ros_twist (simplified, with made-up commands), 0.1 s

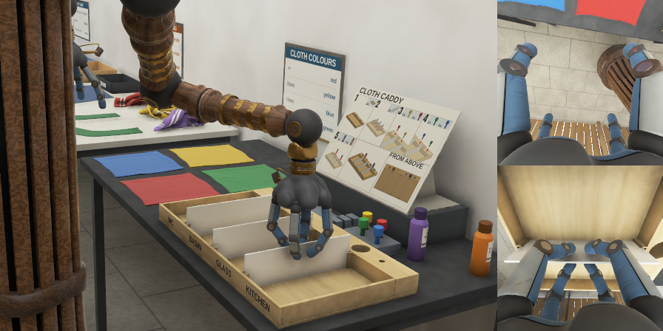R 358 -444 902, -5 -5 -100, 29 -96 3, 31, tips 0 -26 179, 26 0 179, 0 26 179, -26 0 179. L 465 426 1109, 0 0 -100, 42 -91 0, 195, tips 0 110 179, 110 0 179, 0 -110 179, -110 0 179. Base. Camera -902 -1104 1521, 81 52 -29, 55 -84 3

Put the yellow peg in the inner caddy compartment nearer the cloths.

right_twist: {linear: {x: 0.001, y: 0.002, z: 0.065}, angular: {x: 0.00, y: 0.00, z: 0.00}}
right_gripper: {position: 0.031}
right_thumb: {thumb_x: 0.000, thumb_y: 0.000, thumb_z: 0.000}
right_index: {index_x: 0.000, index_y: 0.000, index_z: 0.000}
right_middle: {middle_x: 0.000, middle_y: 0.000, middle_z: 0.000}
right_ring: {ring_x: 0.000, ring_y: 0.000, ring_z: 0.000}
left_twist: {linear: {x: 0.000, y: 0.000, z: 0.000}, angular: {x: 0.00, y: 0.00, z: 0.00}}
left_gripper: {position: 0.195}
left_thumb: {thumb_x: 0.000, thumb_y: 0.000, thumb_z: 0.000}
left_index: {index_x: 0.000, index_y: 0.000, index_z: 0.000}
left_middle: {middle_x: 0.000, middle_y: 0.000, middle_z: 0.000}
left_ring: {ring_x: 0.000, ring_y: 0.000, ring_z: 0.000}
cmd_vel: {linear: {x: 0.000, y: 0.000}, angular: {z: 0.00}}
